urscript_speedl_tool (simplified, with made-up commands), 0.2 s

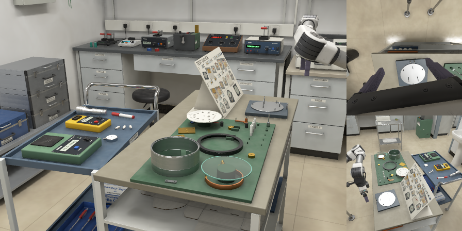R 617 426 1746, 0 100 0, -16 0 -99, 110. Base. Camera 632, -1 35 94, 100 2 0

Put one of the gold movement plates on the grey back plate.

speedl(in_tool([0.000, 0.000, 0.000, 0.00, 0.00, 0.00]), a=5)
rq_move(0)
set_base([0.066, 0.070, -0.06])
